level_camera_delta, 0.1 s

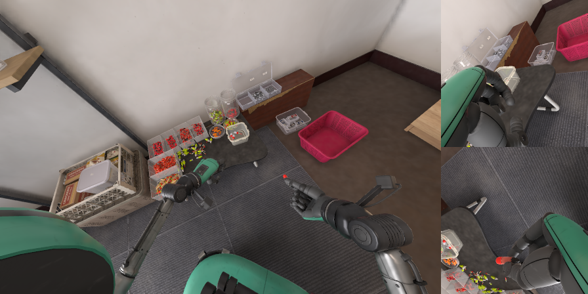R 106 485 163, -63 24 74, 25 96 -10, 0, tips 15 38 124, 16 57 125, 6 45 63, -10 42 56, -22 41 51. L -122 562 249, 24 95 19, -49 29 -82, 8, tips 17 -31 106, 18 -64 108, 7 -44 74, -10 -40 66, -21 -39 60. Camera 712, -18 82 55, 98 22 0

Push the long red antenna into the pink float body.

R496495505503499502501t502511496i502490496m500500500r500500500l500500500 L452525508489487506501t500501500i500500500m500500500r500500500l500500500
